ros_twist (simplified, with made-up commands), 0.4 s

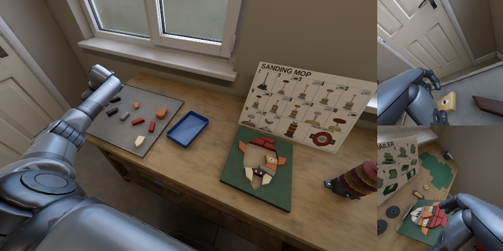R 488 -586 1181, -12 21 -97, -13 -97 -19, 96, tips 17 -13 122, 29 106 123, 6 107 125, -18 107 121. L 510 710 817, 0 0 -100, 31 -95 0, 27, tips 17 -17 108, 27 -77 109, 6 -44 75, -13 -40 66. Base. Head 22 48. Camera 123 29 1342, 62 25 -74, 37 -93 0

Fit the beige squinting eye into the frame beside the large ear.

right_twist: {linear: {x: 0.000, y: 0.000, z: 0.000}, angular: {x: 0.00, y: 0.00, z: 0.00}}
right_gripper: {position: 0.096}
right_thumb: {thumb_x: 0.000, thumb_y: 0.000, thumb_z: 0.000}
right_index: {index_x: 0.000, index_y: 0.000, index_z: 0.000}
right_middle: {middle_x: 0.000, middle_y: 0.000, middle_z: 0.000}
right_ring: {ring_x: 0.000, ring_y: 0.000, ring_z: 0.000}
left_twist: {linear: {x: 0.000, y: 0.001, z: -0.052}, angular: {x: 0.00, y: 0.00, z: 0.02}}
left_gripper: {position: 0.017}
left_thumb: {thumb_x: 0.000, thumb_y: -0.008, thumb_z: 0.000}
left_index: {index_x: -0.003, index_y: 0.015, index_z: 0.000}
left_middle: {middle_x: 0.000, middle_y: 0.000, middle_z: 0.000}
left_ring: {ring_x: 0.000, ring_y: 0.000, ring_z: 0.000}
cmd_vel: {linear: {x: 0.000, y: 0.000}, angular: {z: 0.000}}
head: {pan: 0.00, tilt: 0.00}
